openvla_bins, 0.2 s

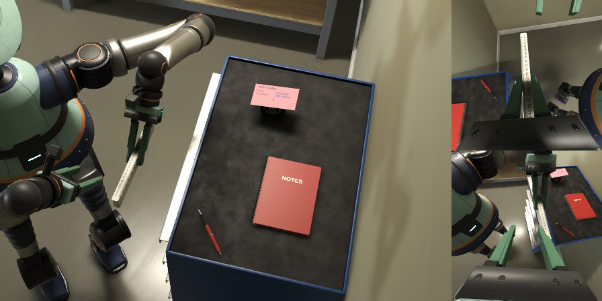R -309 56 1395, 32 -15 94, 88 41 -23, 48. L -217 20 1502, -21 95 24, -96 -25 14, 16. Camera 1490, 2 -54 -84

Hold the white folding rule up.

128 128 128 128 128 128 153 105 124 120 128 142 149 0
